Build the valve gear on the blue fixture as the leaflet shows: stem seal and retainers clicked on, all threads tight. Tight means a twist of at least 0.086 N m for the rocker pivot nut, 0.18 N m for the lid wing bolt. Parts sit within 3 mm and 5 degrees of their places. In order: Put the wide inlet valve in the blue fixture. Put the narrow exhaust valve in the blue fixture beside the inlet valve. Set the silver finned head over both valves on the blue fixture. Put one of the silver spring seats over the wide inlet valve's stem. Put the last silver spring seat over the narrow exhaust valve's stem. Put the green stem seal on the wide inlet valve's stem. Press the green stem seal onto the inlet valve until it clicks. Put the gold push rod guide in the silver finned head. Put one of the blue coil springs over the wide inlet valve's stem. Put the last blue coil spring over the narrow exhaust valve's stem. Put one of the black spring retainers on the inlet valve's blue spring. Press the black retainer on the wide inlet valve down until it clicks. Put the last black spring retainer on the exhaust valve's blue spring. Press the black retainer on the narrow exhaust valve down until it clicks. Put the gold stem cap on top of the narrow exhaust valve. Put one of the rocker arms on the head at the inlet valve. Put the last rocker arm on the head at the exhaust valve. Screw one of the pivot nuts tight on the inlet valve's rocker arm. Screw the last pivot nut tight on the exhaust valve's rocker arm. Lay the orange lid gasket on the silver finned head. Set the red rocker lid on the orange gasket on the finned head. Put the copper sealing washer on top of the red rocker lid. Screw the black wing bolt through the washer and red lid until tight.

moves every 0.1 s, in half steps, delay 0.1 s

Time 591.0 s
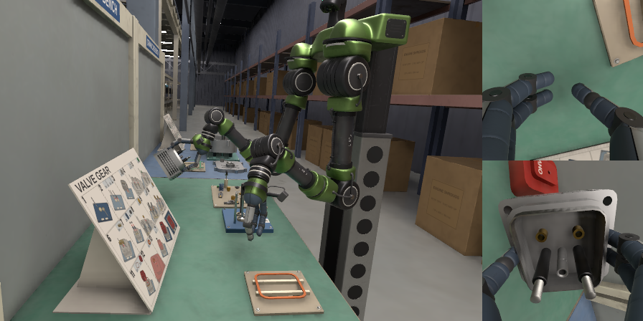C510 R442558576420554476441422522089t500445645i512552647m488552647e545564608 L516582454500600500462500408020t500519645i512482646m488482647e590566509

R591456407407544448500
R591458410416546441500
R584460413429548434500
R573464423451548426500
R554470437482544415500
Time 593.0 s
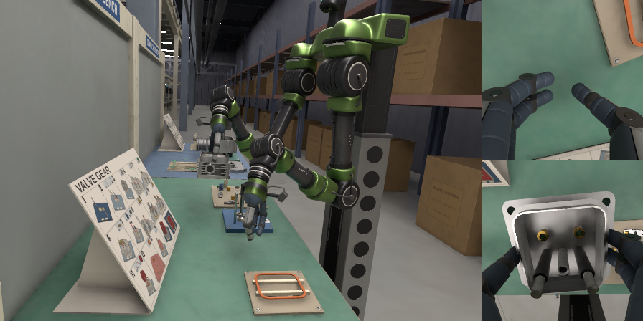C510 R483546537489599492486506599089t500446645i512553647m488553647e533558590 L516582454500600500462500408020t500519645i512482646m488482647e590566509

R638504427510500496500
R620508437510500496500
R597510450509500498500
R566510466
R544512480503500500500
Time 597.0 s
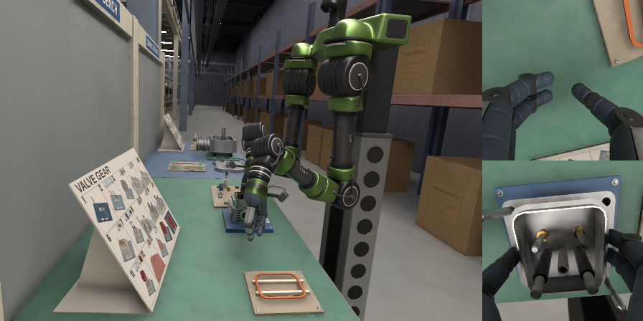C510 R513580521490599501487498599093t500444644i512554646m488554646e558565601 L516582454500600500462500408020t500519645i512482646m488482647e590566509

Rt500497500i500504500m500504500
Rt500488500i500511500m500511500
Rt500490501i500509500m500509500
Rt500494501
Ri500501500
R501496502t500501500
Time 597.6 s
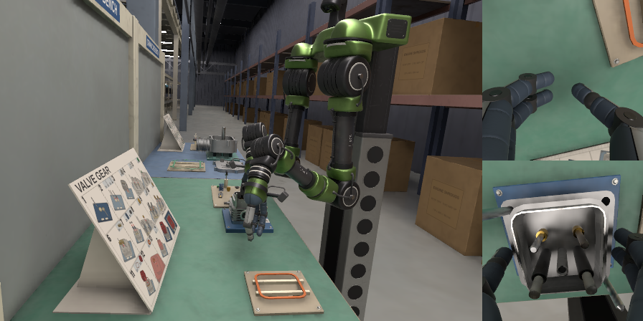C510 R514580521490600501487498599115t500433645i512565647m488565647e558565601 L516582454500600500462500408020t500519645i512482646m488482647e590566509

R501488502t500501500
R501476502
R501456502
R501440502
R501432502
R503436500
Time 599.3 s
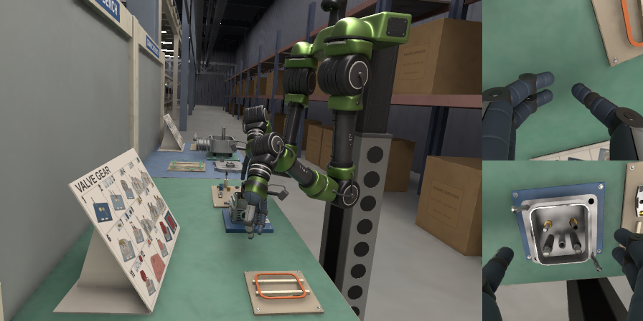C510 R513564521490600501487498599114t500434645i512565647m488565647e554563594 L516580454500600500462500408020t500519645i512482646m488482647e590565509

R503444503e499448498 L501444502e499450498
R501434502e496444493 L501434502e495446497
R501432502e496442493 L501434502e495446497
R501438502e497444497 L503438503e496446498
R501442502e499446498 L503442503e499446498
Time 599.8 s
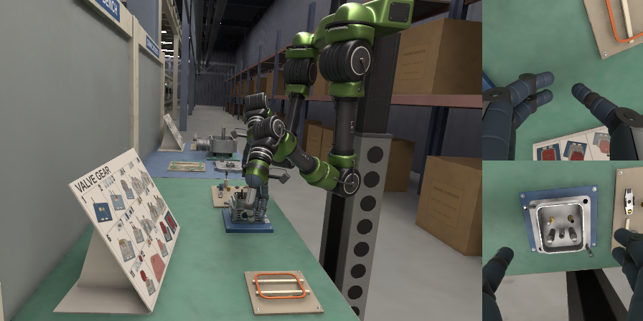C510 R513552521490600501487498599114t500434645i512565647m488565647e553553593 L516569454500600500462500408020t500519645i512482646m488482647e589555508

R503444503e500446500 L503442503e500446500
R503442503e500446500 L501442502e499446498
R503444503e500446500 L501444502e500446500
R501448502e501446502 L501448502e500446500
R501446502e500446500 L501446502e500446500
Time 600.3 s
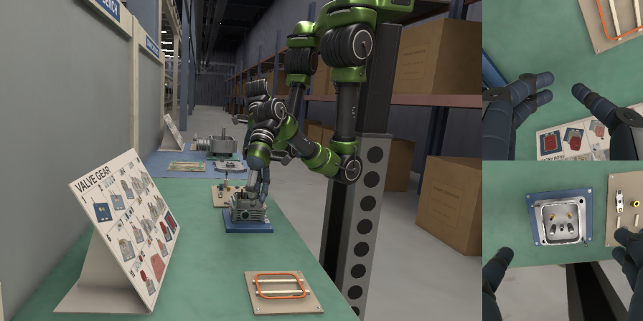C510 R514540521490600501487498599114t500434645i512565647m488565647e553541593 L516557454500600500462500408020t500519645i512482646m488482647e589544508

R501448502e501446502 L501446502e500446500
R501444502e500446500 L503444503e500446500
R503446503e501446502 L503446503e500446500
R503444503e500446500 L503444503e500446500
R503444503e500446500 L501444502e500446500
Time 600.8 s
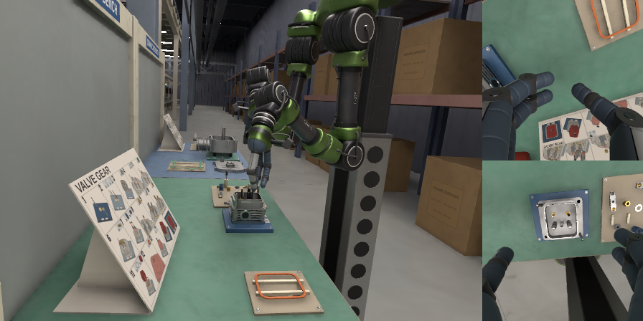C510 R513530521490600501487498599114t500434645i512565647m488565647e553530593 L516546454500600500462500408020t500519645i512482646m488482647e589533508

R501444502e500446500 L501444502e499446498
R501446502e500446500 L501444502e500446500
R501444502e500446500 L501444502e500446500
R503444503e500446500 L503444503e500446500
R503446503e501446502 L503446503e500446500
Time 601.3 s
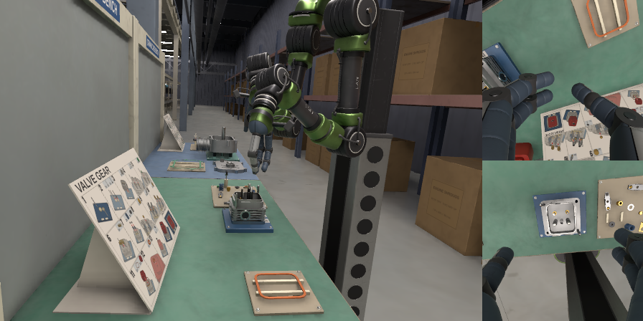C510 R513518521490600501487498599114t500434645i512565647m488565647e553519593 L516535454500600500462500408020t500519645i512482646m488482647e589521508

R503446503e501446502 L503446503e500446500
R501448502e501446502 L501446502e501446502
R501452502e504446505 L501452502e504444502
R501462502e505452506 L501460502e505448503
R503474503e505466506 L503474503e505462503
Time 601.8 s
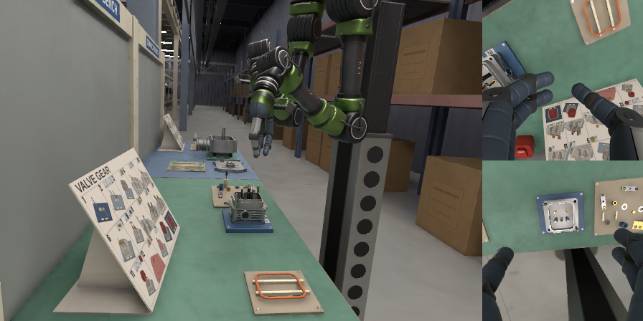C510 R513508521490600501487498599114t500434645i512565647m488565647e553508593 L516525454500600500462500408020t500519645i512482646m488482647e589510508

L503484503
hold
R501496502
hold
hold
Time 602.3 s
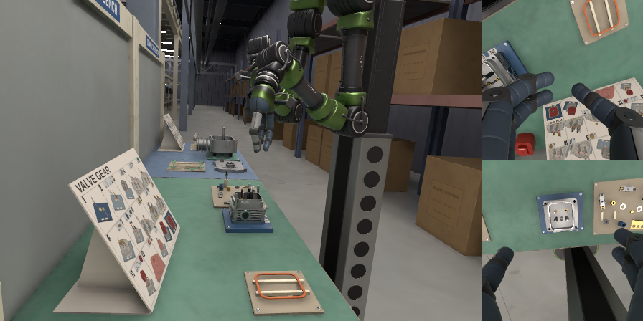C510 R513506521490600501487498599114t500434645i512565647m488565647e554504594 L516522454500600500462500408020t500519645i512482646m488482647e590506509

R504498502
Rt500501500i500499500m500499500
R504502510t500509500i500491500m500491500
R500508521t500512500i500488500m500488500
R495522536500498500500t500512500i500488500m500488500
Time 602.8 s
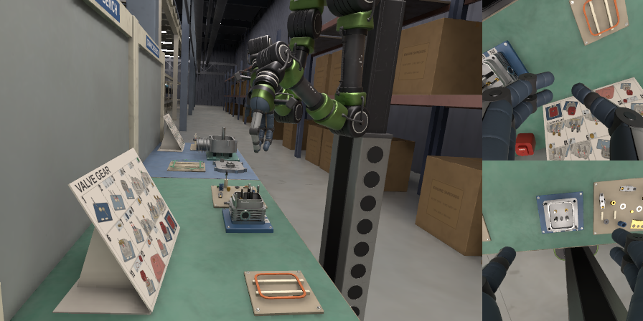C510 R514506521490600501487498599104t500439646i512560647m488560647e554504594 L516522454500600500462500408020t500519645i512482646m488482647e590506509

R492538549502496499500t500512500i500488500m500488500
R492554558500496497500t500512500i500488500m500488500
R490564565500496497500t500512500i500488500m500488500
R490570567500496497500t500512500i500488500m500488500
R490574570500494497500t500512500i500488500m500488500
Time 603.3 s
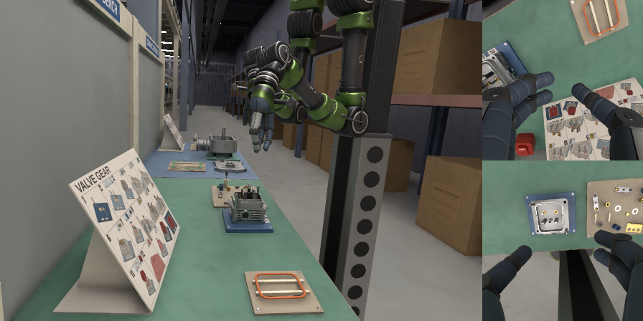C510 R511515531492600501484498599067t500457646i512542647m488542647e559506603 L516522454500600500462500408020t500519645i512482646m488482647e590506509

R491576569500494497500t500512500i500488500m500488500
R491576569500494497500t500512500i500488500m500488500
R490576567t500504499i500497499m500497499
R490578567500496497500t500516495i500488497m500488497
R491578566500496497500t500503500i500498500m500498500
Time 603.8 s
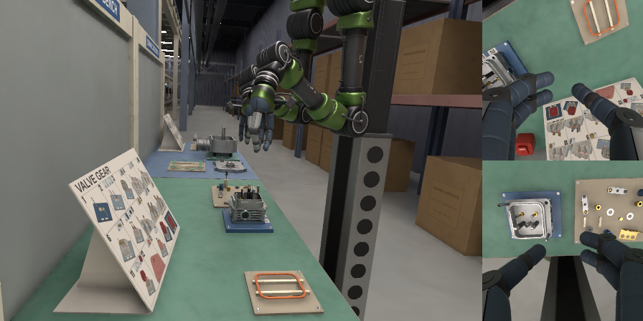C510 R509531545494600500481498598038t500472645i512527646m488528646e568506615 L516522454500600500462500408020t500519645i512482646m488482647e590506509

R491578566500494497500t500514496i500489498m500489498
R491576566t500497502i500500501m500500501
R491578566500494500500t500508498i500494499m500493499
R491578566500496500500t500493503i500503502m500503502
R490578565500494497500m500503501
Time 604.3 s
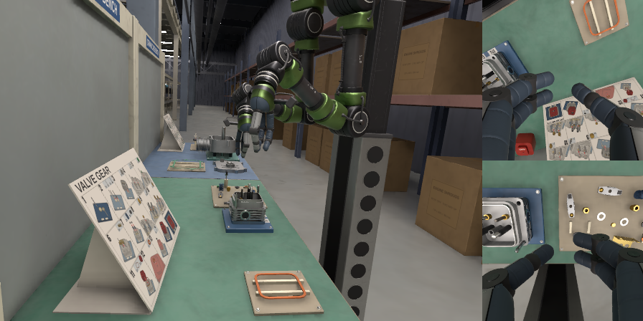C510 R506547558496600500477499597019t500483643i512519645m488519645e577505619 L516522454500600500462500408020t500519645i512482646m488482647e590506509

R490578565t500493502
R490578565500494497500
R490580565i500501500
R492580563502496499500
R490580562502496499500
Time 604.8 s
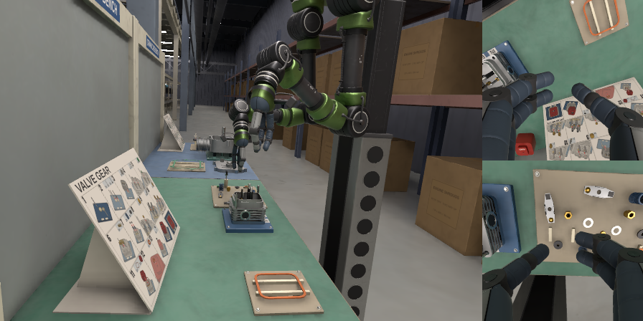C510 R504564572498600500474500596030t500476646i512523647m488523646e581505618 L516522454500600500462500408020t500519645i512482646m488482647e590506509

R492578560502496499500
R492574555500496497500
R492568549502496499500
R493556538502496499500
R497546530
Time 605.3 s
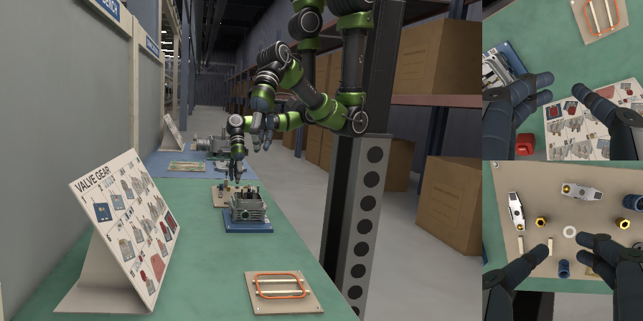C510 R501580583499600500471500596030t500476646i512523647m488523646e580505615 L516522454500600500462500408020t500519645i512482646m488482647e590506509

R499530517
hold
hold
R501500502
hold
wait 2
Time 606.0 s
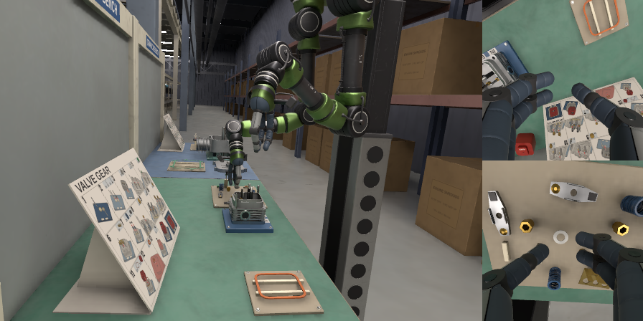C510 R501585586500600500470499595030t500476646i512523647m488523646e578505614 L516522454500600500462500408020t500519645i512482646m488482647e590506509

hold
hold
R502500499
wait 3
R504518499
R506538498497498500500
R506552498
R504552499
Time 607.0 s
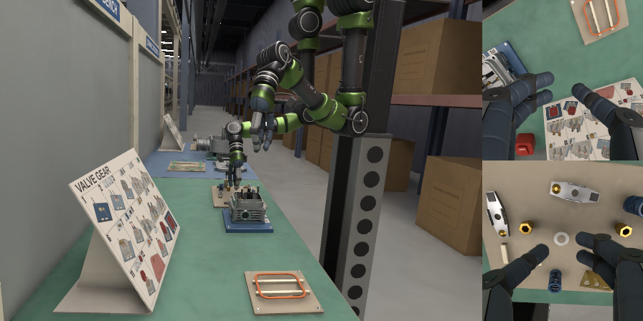C510 R501587585500600500470500595030t500476646i512523647m488523646e578506614 L516522454500600500462500408020t500519645i512482646m488482647e590506509

R503542500500500500500
R503530500
R502518499
hold
hold
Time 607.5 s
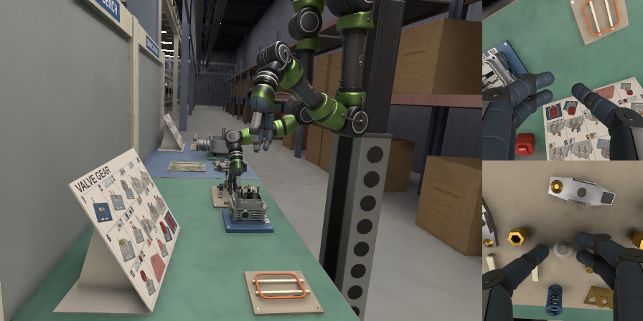C510 R501596585500600500469500595030t500476646i512523647m488523646e575506614 L516522454500600500462500408020t500519645i512482646m488482647e590506509

L503500500
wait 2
Rt500505500i500495500m500495500
hold
Rt500505500i500495500
Rt500505500i500495500m500495500
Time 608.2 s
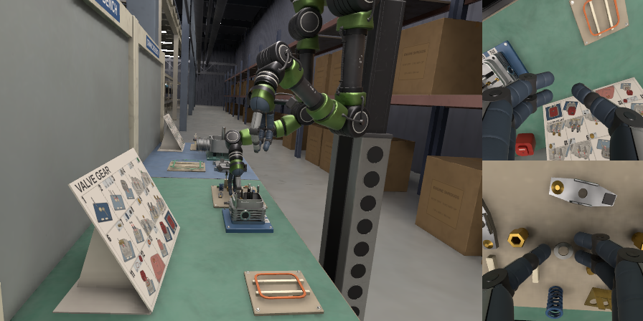C510 R501596585500600500469500595024t500479645i512520647m488520647e574506614 L516522454500600500462500408020t500519645i512482646m488482647e590506509

Rt500505500i500495500m500495500
Rt500505500i500495500m500495500
Rt500505500i500495500m500495500
Rt500505500i500495500m500495500
Rt500505500i500495500m500495500
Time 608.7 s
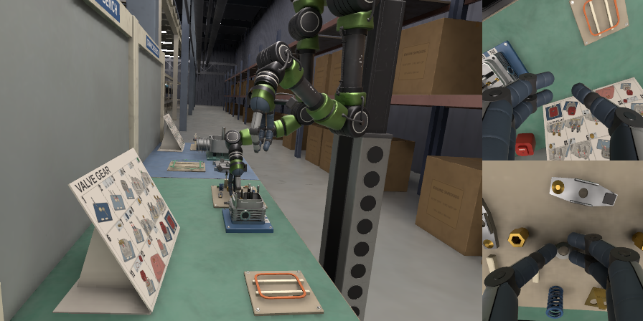C510 R501596585500600500469500595011t500486645i512513647m488513647e574506614 L516522454500600500462500408020t500519645i512482646m488482647e590506509

Rt500505500i500495500m500495500
Rt500500499i500495500m500500499
Rt500502499i500499500m500498499
Rt500505498i500498499m500495498
Rt500507498i500498498m500494498
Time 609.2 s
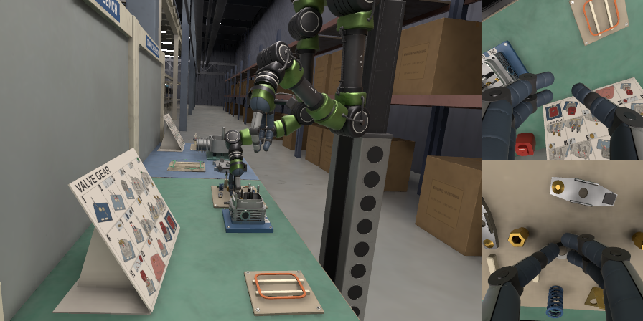C510 R501596585500600500469500595005t500488646i512507647m488512647e574506614 L516522454500600500462500408020t500519645i512482646m488482647e590506509

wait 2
R503496503
R503488503
R501474502
R500458500
R500458500
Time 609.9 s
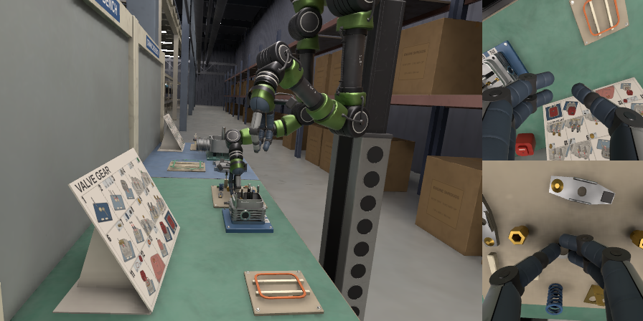C510 R502594585500600500470500595003t500489646i512505645m488513648e575506614 L516522454500600500462500408020t500519645i512482646m488482647e590506509

R501470502
hold
hold
hold
hold
R504478478500494500500
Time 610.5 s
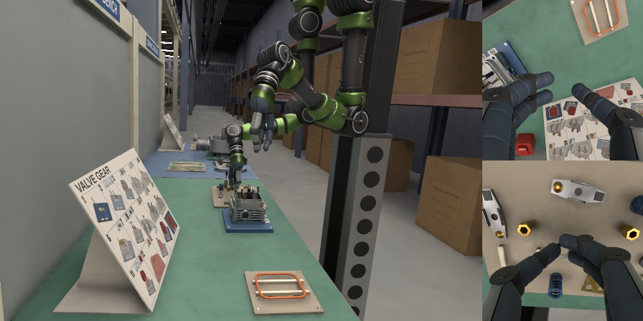C510 R501589585500600500469500595003t500489646i512505645m488513648e577506614 L516522454500600500462500408020t500519645i512482646m488482647e590506509

R506458452498484501500
R510434414498472501500
R513424387497460503500
R515418365496454501500
R517420355496450501500
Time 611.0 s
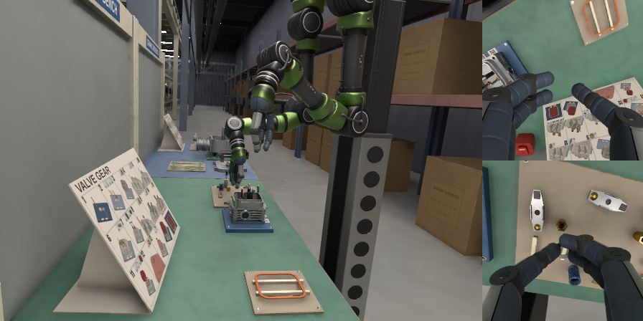C510 R503579571499600499455500589003t500489646i512505645m488513648e576506616 L516522454500600500462500408020t500519645i512482646m488482647e590506509

R516424348496448501500
R516428345494446502500
R516436342494444502500
R516446340494444502500
R516464340496444501500
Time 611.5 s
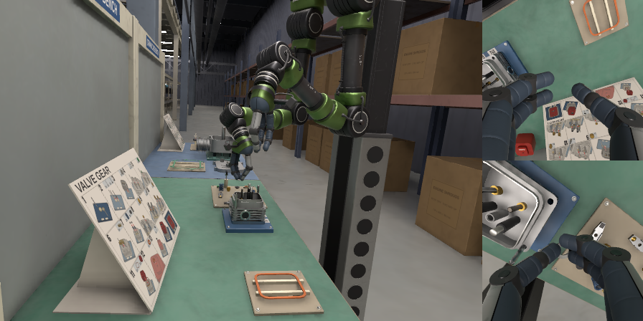C510 R506564540498600496425501566003t500489646i512505645m488513648e563506610 L516522454500600500462500408020t500519645i512482646m488482647e590506509

R519486348497448503500
R514516382497460503500
R511536424497474503500
R505536464497486500500
R505520488497494500500
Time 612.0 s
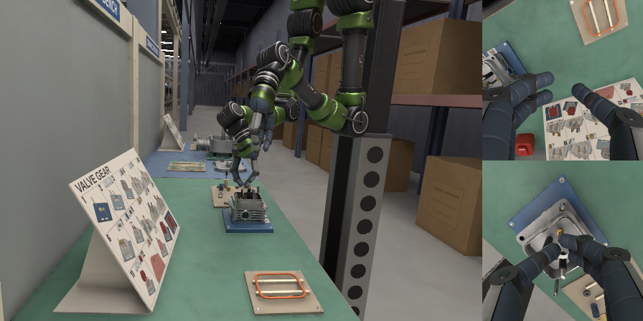C510 R509565514497600494409500541003t500489646i512505645m488513648e549503593 L516522454500600500462500408020t500519645i512482646m488482647e590506509

R503506500
hold
hold
hold
R500508500
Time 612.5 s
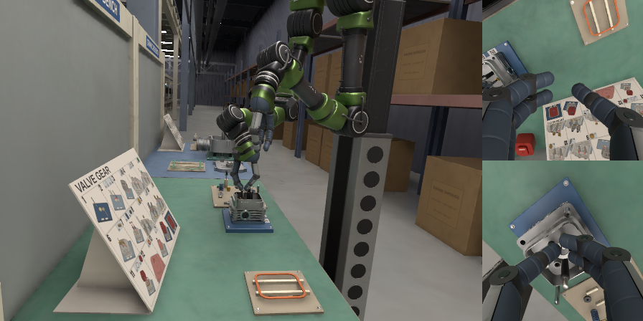C510 R509567514498600493408501540003t500489646i512505645m488513648e548502591 L516522454500600500462500408020t500519645i512482646m488482647e590506509

R500516500
R501524502
R501526502
R501528502
R501530502
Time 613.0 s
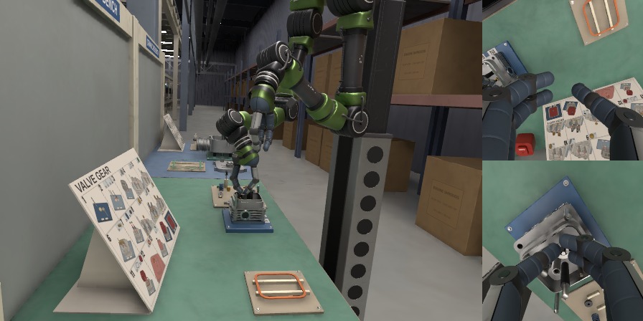C510 R509571513498600493408501540003t500489646i512505645m488513648e548502590 L516522454500600500462500408020t500519645i512482646m488482647e590506509

R503528503
R503524503
R501516502
hold
hold
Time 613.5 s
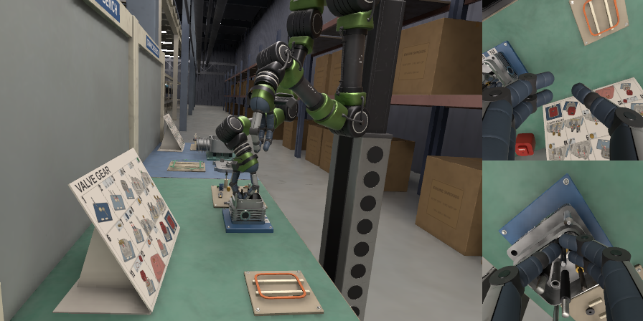C510 R509576513498600493408501540002t500489645i512505645m488513648e547502590 L516522454500600500462500408020t500519645i512482646m488482647e590506509

hold
R503502503t500503499i500501501m500494498
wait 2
R501502502
R501502502
hold
R503502503t500504498m500493498
